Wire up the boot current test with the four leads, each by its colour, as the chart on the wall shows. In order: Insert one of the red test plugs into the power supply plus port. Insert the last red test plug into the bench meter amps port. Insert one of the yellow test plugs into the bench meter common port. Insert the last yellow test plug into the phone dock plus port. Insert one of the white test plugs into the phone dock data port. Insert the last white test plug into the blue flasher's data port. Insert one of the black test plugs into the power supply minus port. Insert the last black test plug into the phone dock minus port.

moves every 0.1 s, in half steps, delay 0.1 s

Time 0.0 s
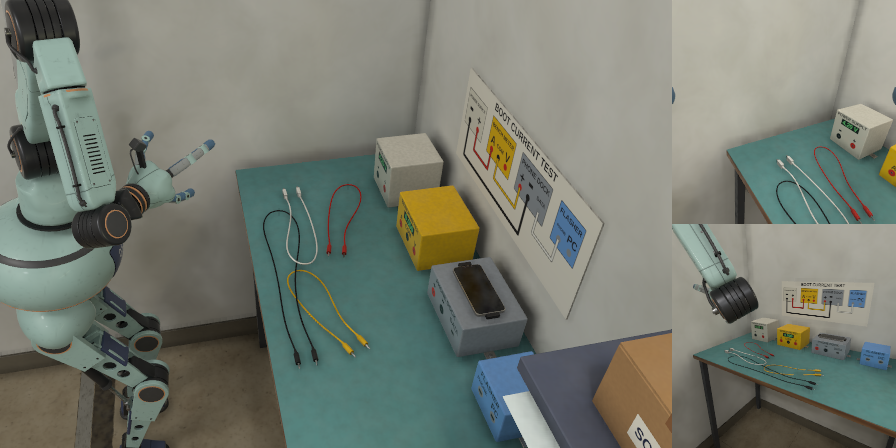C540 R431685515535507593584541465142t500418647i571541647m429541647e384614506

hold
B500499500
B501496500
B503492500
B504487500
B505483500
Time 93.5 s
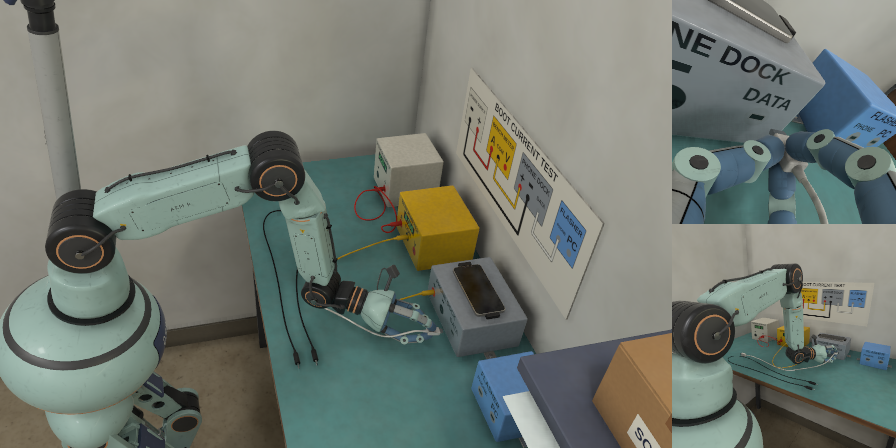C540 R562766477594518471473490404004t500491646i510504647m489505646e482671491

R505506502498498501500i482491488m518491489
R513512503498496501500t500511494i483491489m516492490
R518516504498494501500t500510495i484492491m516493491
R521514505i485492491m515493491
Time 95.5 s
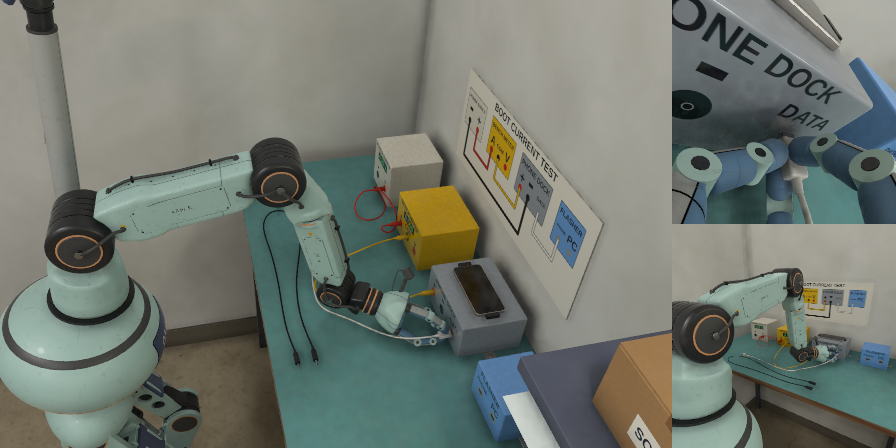C540 R570771480594524474479477405004t500494644i508507646m487504647e483674490

R504500498495498503500
R504502498488496504500
R505502497
R508502498
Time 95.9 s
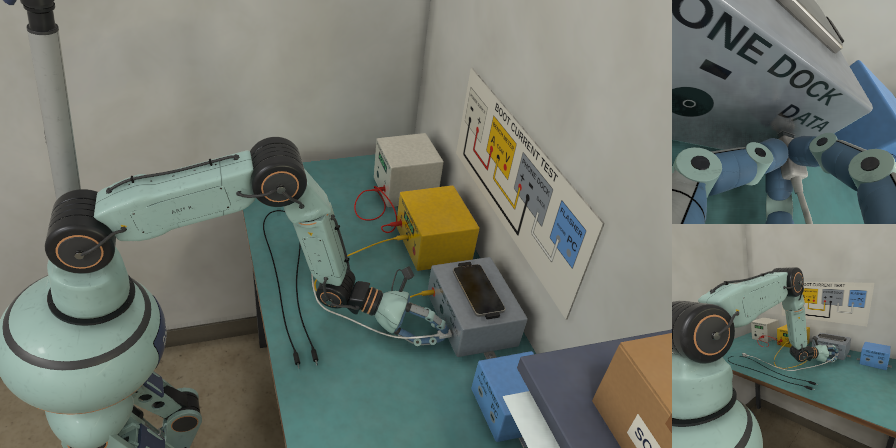C540 R570770480594524474481473406004t500494644i508507646m487503647e483674490

R509502500
R512502501
hold
hold
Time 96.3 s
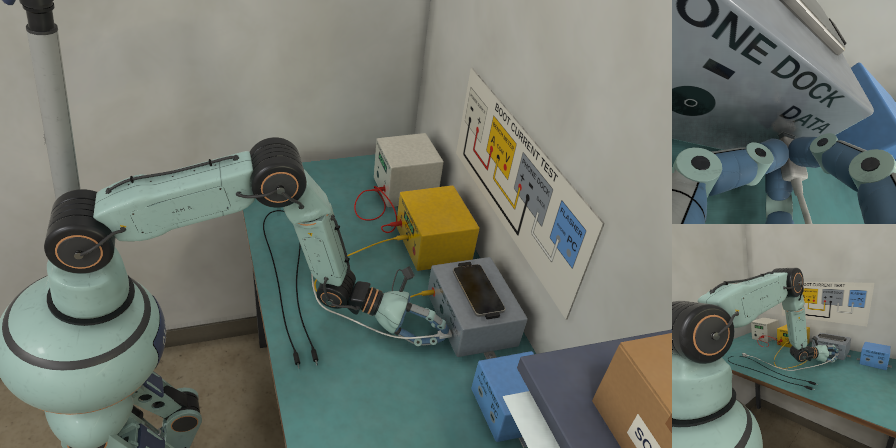C540 R570770480594524474481472406003t500495644i508508646m487503647e483674490

R506502499t500505498i489490494m515495493
R504502498t500500499i493493496m511498495
R503500496t500492501i502498499m502503498
Rt500487503i508502501m496506500
R504498498t500488503i509503501m496507500
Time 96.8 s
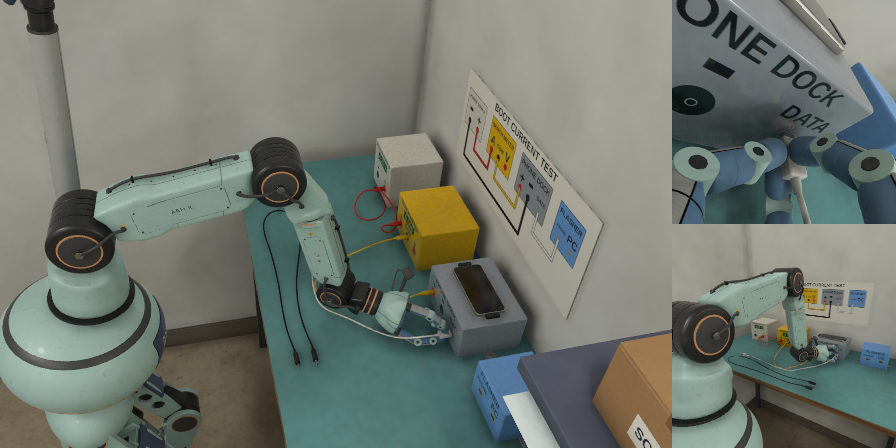C540 R570770480594524474481472406005t500492644i509507646m487503647e483674490

R499496498i508504501m496507500
R492496497504502500500i503502500m497505500
R486500494512504501500i501500500
R479500490516504501500
